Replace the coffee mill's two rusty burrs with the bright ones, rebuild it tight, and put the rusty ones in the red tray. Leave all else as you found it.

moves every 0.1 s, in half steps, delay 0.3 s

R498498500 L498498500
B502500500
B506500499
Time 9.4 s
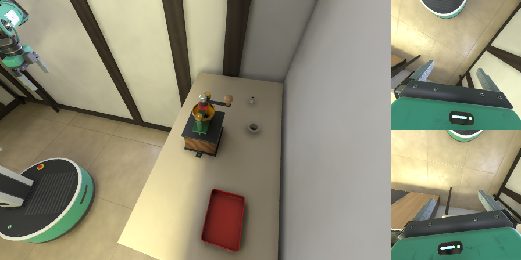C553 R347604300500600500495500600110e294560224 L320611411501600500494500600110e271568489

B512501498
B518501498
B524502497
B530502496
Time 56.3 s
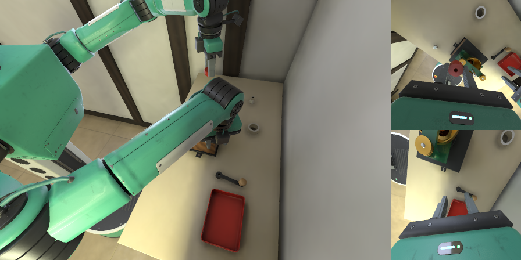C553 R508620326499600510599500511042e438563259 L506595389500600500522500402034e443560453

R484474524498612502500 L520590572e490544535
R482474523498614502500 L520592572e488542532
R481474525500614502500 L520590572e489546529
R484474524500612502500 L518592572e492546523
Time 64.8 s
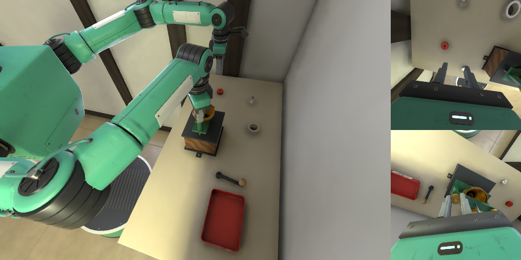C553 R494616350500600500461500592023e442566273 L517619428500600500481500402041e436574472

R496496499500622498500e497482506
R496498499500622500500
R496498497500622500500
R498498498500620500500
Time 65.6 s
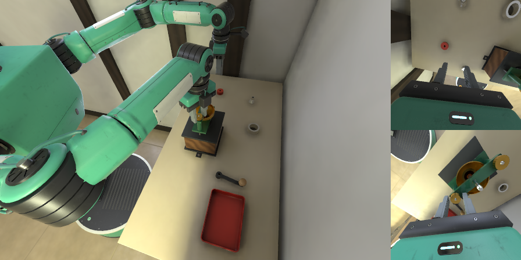C553 R495616350500600500582500557034e441561274 L517620428500600500481500402041e436574473

R498498498500620500500
R498498498500620500500e494480511
R496500497500622500500
R496496499500622498500
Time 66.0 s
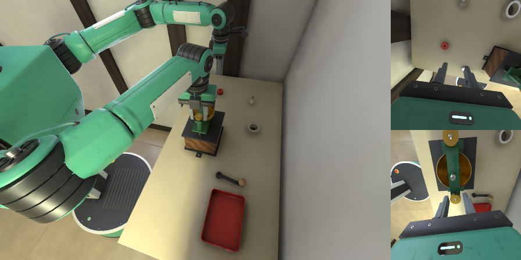C553 R495616350500600500596500471034e440557274 L517619428500600500481500402041e436574473

R496498499500622498500
R498498498500622500500e491476515
R498500498500620500500
R498496498500622498500
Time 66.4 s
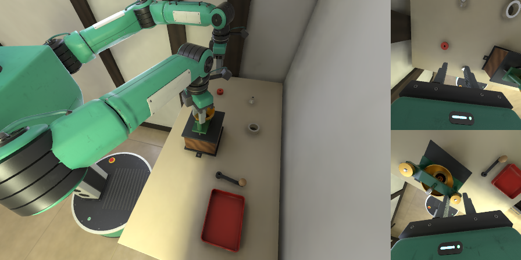C553 R495616350500600500537500407034e438552276 L517620428500600500481500402041e436574473

R496498497500622500500
R496498497500620500500
R496498497500620500500e490474525
R498498498500620500500
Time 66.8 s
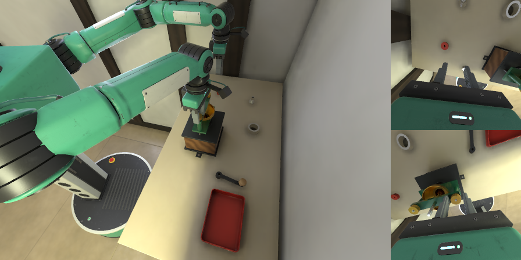C553 R495616350500600500441500419034e436545279 L517619428500600500481500402041e436574473

R498498498500622500500
R498498498500622500500
R498496498500604498466
R496498497500522500500
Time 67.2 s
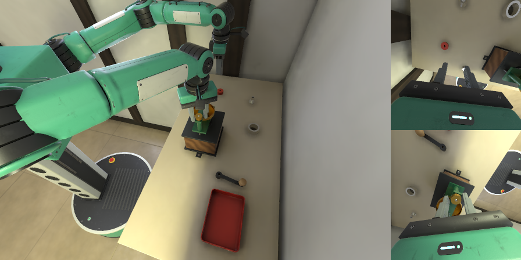C553 R495616350500600500401500484034e433540282 L517619428500600500481500402041e436574473

R496498497500432500500
R498498498500386500500
R498498498500378500500
R498498498500378500500e517534485
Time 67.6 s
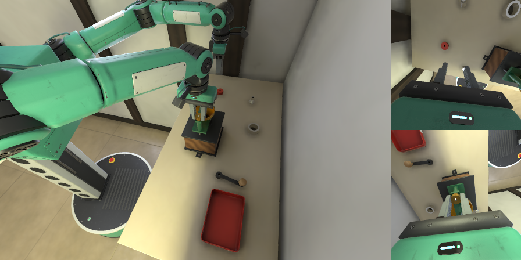C553 R495616350500600500403500525022e431536286 L517619428500600500481500402041e436574472

R498498498500378500500
R498498498500378500500
R498498498500378500500
R498498498500380500500
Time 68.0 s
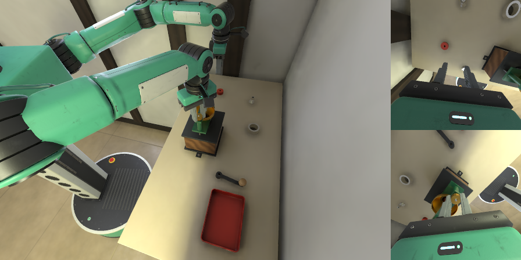C553 R495616350500600500420500440022e434542281 L517620428500600500481500402041e436574472

R498498498500380500500e511528494
R498498498500380500500
R498498498500378500500
R498496498500378500500
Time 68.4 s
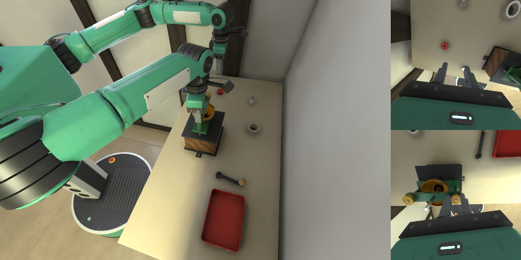C553 R495616350500600500496500400022e437548277 L517619428500600500481500402041e436574473

R499496496500378500500
R499496496500380500500e508522499
R499496496500380500500
R499496496500380500500
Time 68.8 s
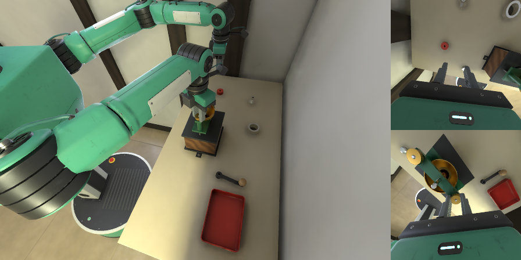C553 R495616350500600500576500435022e439554275 L517620428500600500481500402041e436574473

R499496496500378500500
R499496496500378500500e508520503
R499496496500380500500
R499496496500380500500
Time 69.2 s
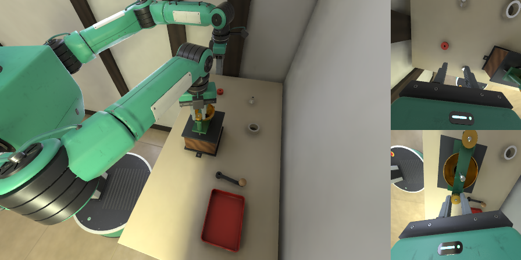C553 R494616350500600500598500519022e441558274 L517619428500600500481500402041e436574473

R501496496500380498500
R501496496500378498500e505514505
R501496496500378500500
R500496498500380498500
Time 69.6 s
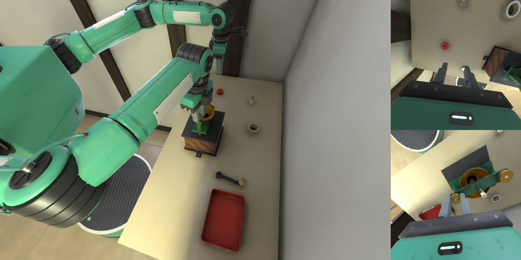C553 R494616350500600500547500588022e442563273 L517619428500600500481500402041e436574472

R500496498500386498500
R500496498500428498500
R500496498500474498500
hold
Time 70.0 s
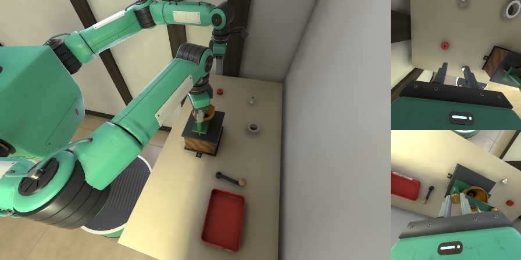C553 R494616350500600500461500592022e442566273 L517619428500600500481500402041e436575472

hold
R498498498500500500500
hold
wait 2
R498498498500500500500
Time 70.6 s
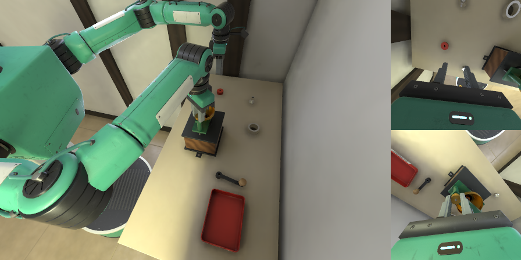C553 R494616350499600500441500581022e443567273 L517620428500600500481500402041e436575472

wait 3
R498498498500510500512
R498498498500550498500
R498496498500594498500
R498496500500614500500
R498496500500616500500
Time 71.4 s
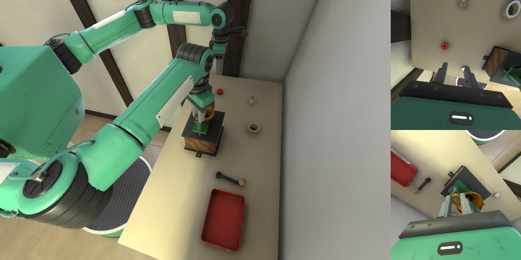C553 R495616350500600500447500585034e443567273 L517620428500600500481500402041e436575472

R496498499500616500500
R496500497502616500500e497484506
R498498498502618500500
R498496498500618500500
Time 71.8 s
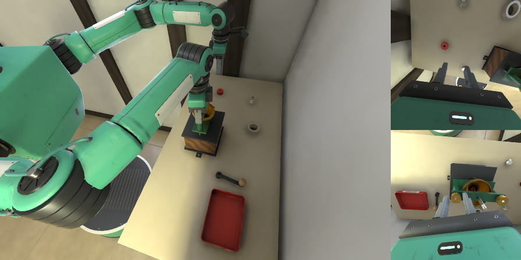C553 R495615350500600500516500599034e442565273 L517619428500600500481500402041e436575473

R496498499500618500500
R496498497500618498500
R498498498500618498500
R498498498500616500500e496482510
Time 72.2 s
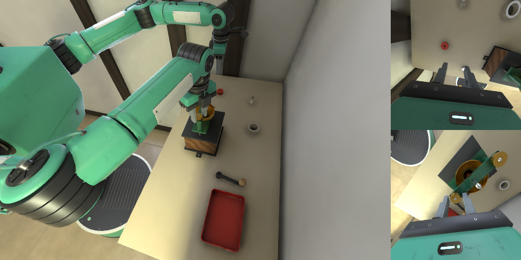C553 R495616350500600500585500552034e441561274 L517619428500600500481500402041e436575472

R498498500500616500500
R496498497500616500500
R496500497500616500500
R498498498500616498500
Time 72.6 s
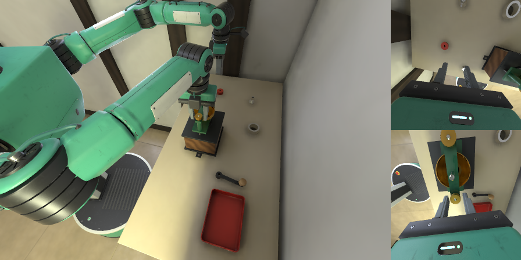C553 R495616350500600500595500469034e440557274 L517619428500600500481500402041e436575472

R498498500500618498500e492476513
R496498499500618500500
R496496497500618500500
R498498498500618500500
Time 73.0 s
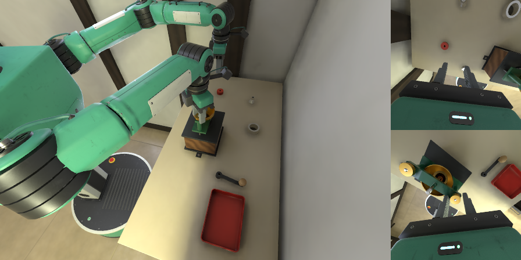C553 R495616350500600500538500407034e439553275 L517620428500600500481500402041e436574473

R498498498500616500500
R496498497500616500500e491476519
R496496497500616498500
R498498498500618498500
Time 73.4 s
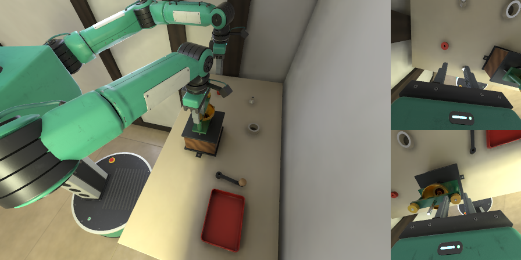C553 R495616350500600500454500411034e437548278 L517619428500600500481500402041e436575473

R498498498500618500500
R498498498500600500466
R496498499500518500500
R496498497500432500500
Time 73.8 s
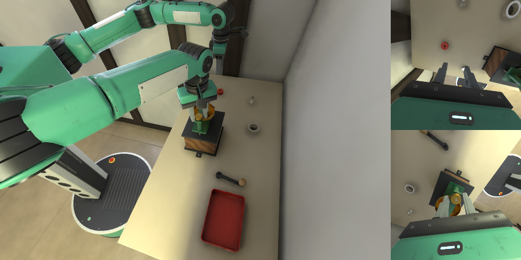C553 R495616350500600500401500489034e433540282 L517619428500600500481500402041e436575473

R499498496502388500500
R498498498500378500500e517534487
R498498498500378500500
R498498498500378500500
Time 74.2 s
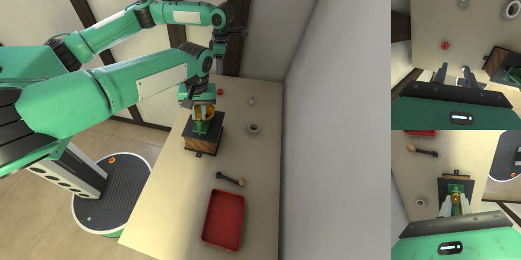C553 R495616350500600500400500495022e434541282 L517620428500600500481500402041e436575472

R498498498500378500500
R498498498500380500500e511528494
R498498498500380500500
R498498498500380500500
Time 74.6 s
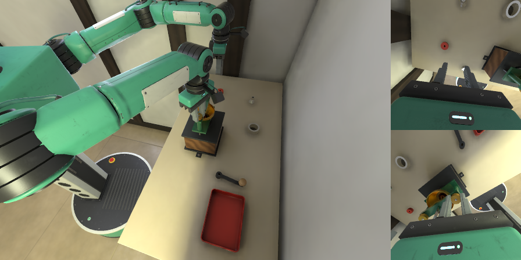C553 R495616350500600500452500412022e437548277 L517619428500600500481500402041e436575472

R498496498500378500500
R498496498500380500500
R498496498500378500500e508522499
R498496498500378500500
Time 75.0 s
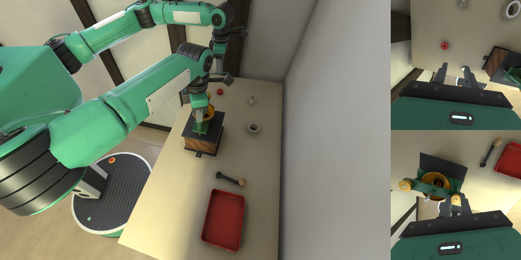C553 R495616350500600500538500407022e439554275 L517619428500600500481500402041e436575472

R498496498500378500500
R498496498500378500500
R499496496500380500500
R499496496498380500500e506516503
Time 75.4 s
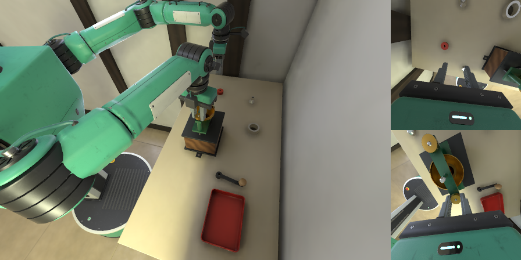C553 R495616350500600501596500472022e440558274 L517619428500600500481500402041e436575472

R498496498498380500500
R498496498500380500500
R498496498500378500500
R498496498500378500500
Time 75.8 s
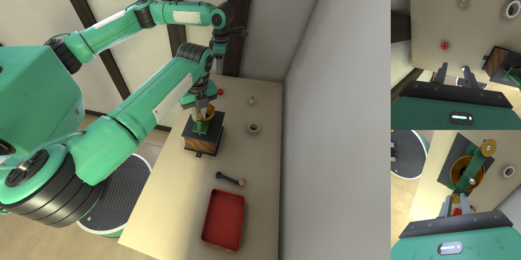C553 R495616350500600500588500548022e441561273 L517619428500600500481500402041e436574473

R498496498500378500500e503512505
R498496498500378498500
R498496498500380500500
R498496498500396500512
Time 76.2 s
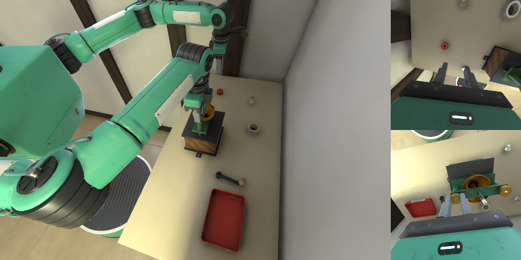C553 R494616350500600500518500598022e442565273 L517620428500600500481500402041e436574473

R498496498500478498500
R498498498500568500500
R498498500500612500500e498484510
R498498500500620500500
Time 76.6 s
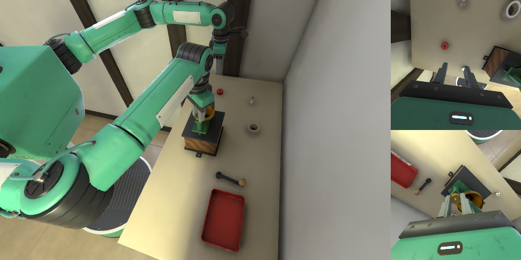C553 R495615350500600500438500578033e443568273 L517620428500600500481500402041e436575473

R496498497500620500500
R496500497500620500500
R496498497500620500500
R498496498502622498500
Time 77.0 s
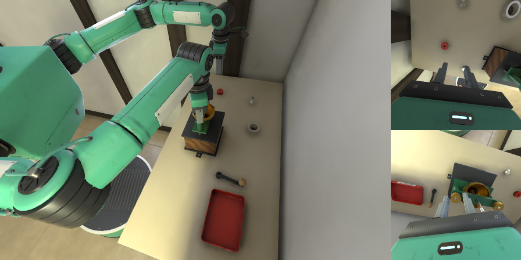C553 R495615350500600500499500600034e442565273 L517620428500600500481500402041e436575473

R498498498500622498500e495484503
R496498497500622500500
R496498499500622500500
R498498498500620500500
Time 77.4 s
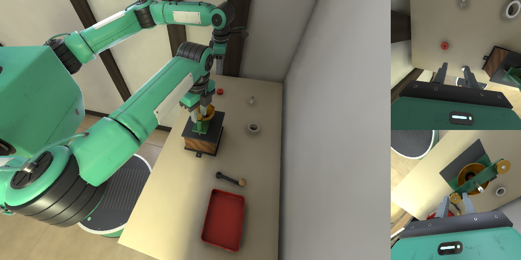C553 R495615350500600500584500555034e441561273 L517620428500600500481500402041e436575473

R498498498500622500500e494482509
R498498500500622498500
R496498497500622498500
R496498497500620500500
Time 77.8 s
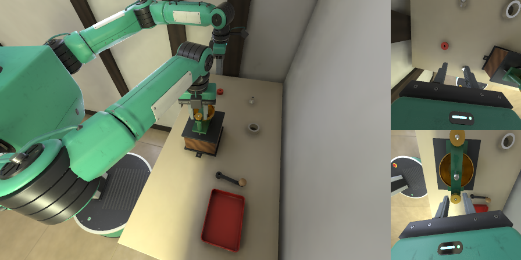C553 R495615350499600500595500469034e440557275 L517620428500600500481500402041e436575473

R498498498500620500500e494478513
R498498500500622500500
R496496499500622498500
R496498497500622498500
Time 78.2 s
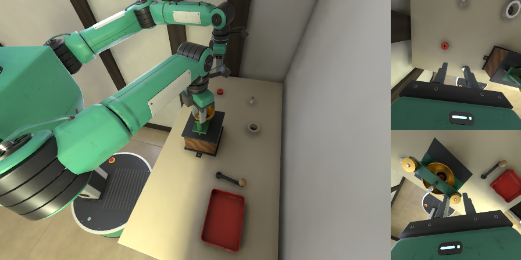C553 R495615350499600500535500406034e439552276 L517619428500600500481500402041e436575472

R499498496500620500500
R498498498500620500500
R496498499500620500500e490474523
R496498499500620500500
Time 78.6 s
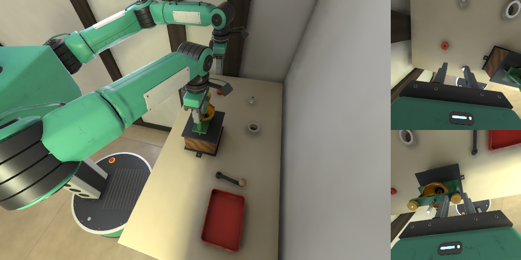C553 R495615350500600500448500415034e437547278 L517619428500600500481500402041e436575473

R496498497500622500500
R498498498500614500500
R498498498500572500500
hold
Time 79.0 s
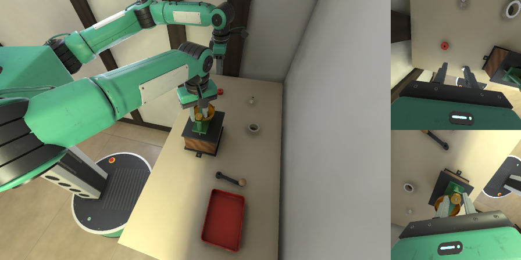C553 R495615350500600500403500476034e434542281 L517620428500600500481500402041e436575472

hold
hold
R496498497500452500466
R496498497500404500500
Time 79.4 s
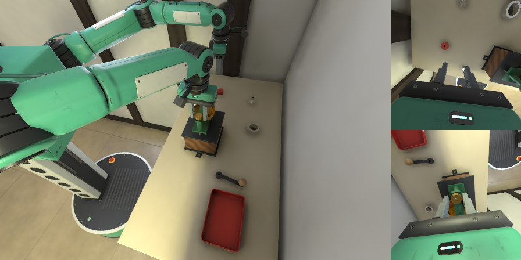C553 R495615350500600500405500530034e433538283 L517619428500600500481500402041e436575472

R498498498500384500500
R498498498502382500500
R498498498502380500500e514530488
R498498498500382500500
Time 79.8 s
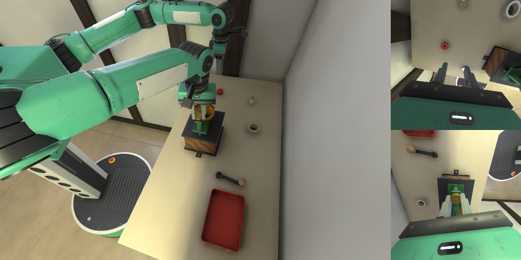C553 R495615350500600500400500496022e434541281 L517619428500600500481500402041e436575472

R498498498500382500500
R498498498500382500500
R498498498500382500500
R498498498500382500500
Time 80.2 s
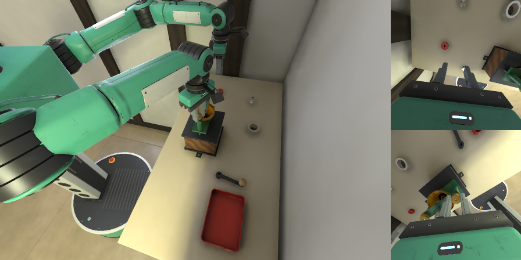C553 R495615350500600500439500421022e436547278 L517619428500600500481500402041e436575472

R498498498500384500500e509524497
R498498498500384500500
R498498498500382500500
R499498496500380500500
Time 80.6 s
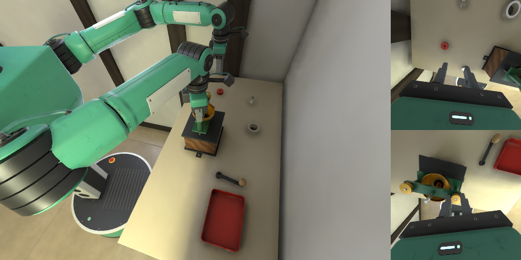C553 R495615350500600500522500402022e439553276 L517619428500600500481500402041e436575472

R499498496500382500500
R499498496500384500500e506518501
R499498496500382500500
R499498496500380500500
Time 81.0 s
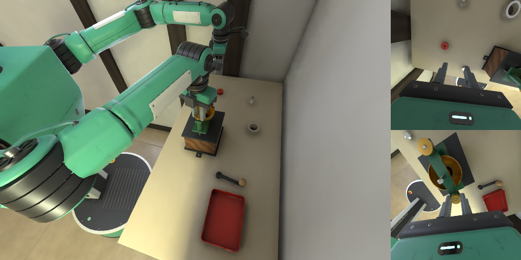C553 R495615350500600500593500464022e441559274 L517619428500600500481500402041e436575472

R499498496500382500500
R499498496500382500500
R499496496500384500500
R501496496500382500500e505510507
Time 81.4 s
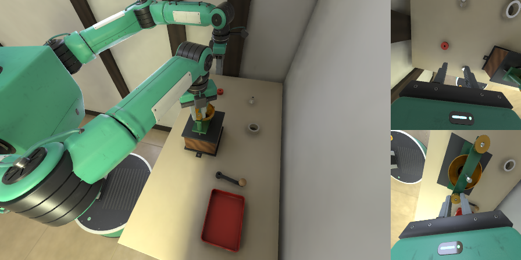C553 R494615350500600500593500538022e441561273 L517619428500600500481500402041e436575472

R501496496500382500500
R501496496500382500500
R500496498500382498500
R500496498500398498512
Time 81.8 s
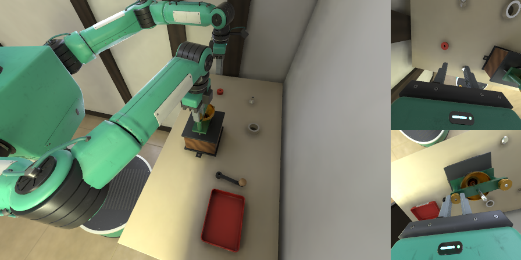C553 R494615350500600501531500595022e442565273 L517619428500600500481500402041e436575472

R500496498500478500500
R498498498500568500500
R496498499500612500500e497484506
R496498499500620498500
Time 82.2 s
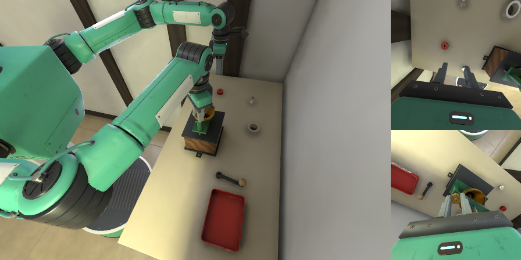C553 R495615350500600500451500587033e443567273 L517619428500600500481500402041e436575472

R496498499500622500500
R496500497500622500500
R498498498500622500500
R498496498500620500500
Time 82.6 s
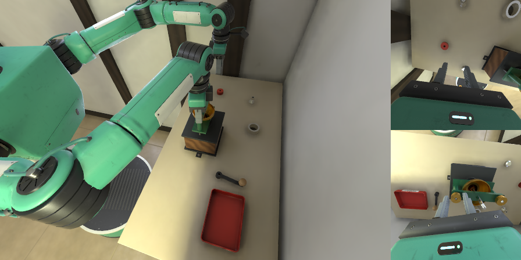C553 R495615350500600500514500599034e442564273 L517620428500600500481500402041e436575473

R496498497500622500500e495482505
R496498497500622498500
R498498498500622498500
R498498500500620500500
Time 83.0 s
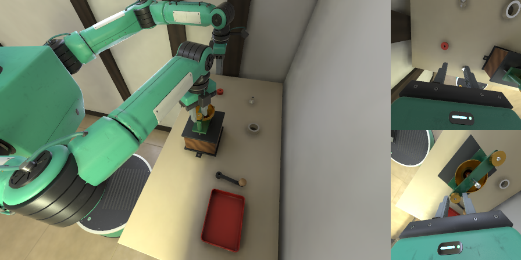C553 R495615350500600500586500550034e441562274 L517620428500600500481500402041e436575472

R498498500502620500500
R496498497500622498500e495480507
R496498497500622500500
R496498499500620500500
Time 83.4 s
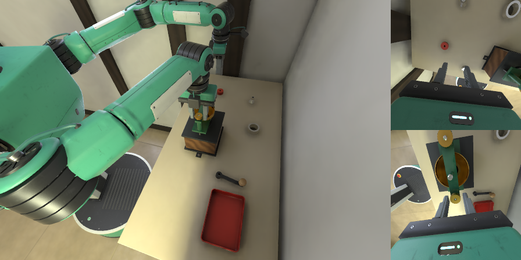C553 R495615350500600500589500454034e440557275 L517620428500600500481500402041e436575473

R498498498500620500500
R498498498500620498500e491476515
R496498497500622500500
R496498497500622500500
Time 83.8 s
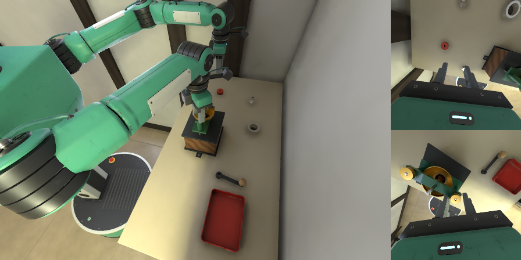C553 R495615350500600500530500405034e439553275 L517619428500600500481500402041e436574473

R498498498500620500500
R498498498500620500500
R498498498500622500500e490474521
R498498498500622498500
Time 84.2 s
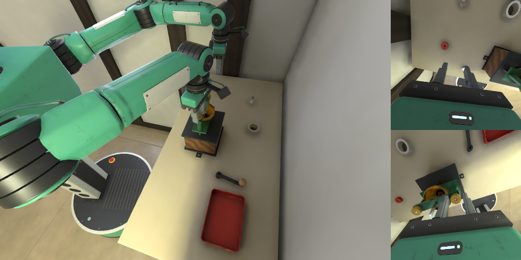C553 R495615350500600500444500417034e437547278 L517619428500600500481500402041e436575472

R496496497500620500500
R496498497500604500466
R498498500500522500500
R498498498500432500500
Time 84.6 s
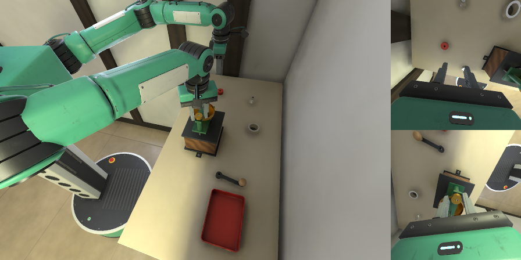C553 R495615350500600500400500503034e433540282 L517619428500600500481500402041e436574473

R498498498500386500500
R498498498500378500500
R498498498500376500500
R498498498500378500500e514530490
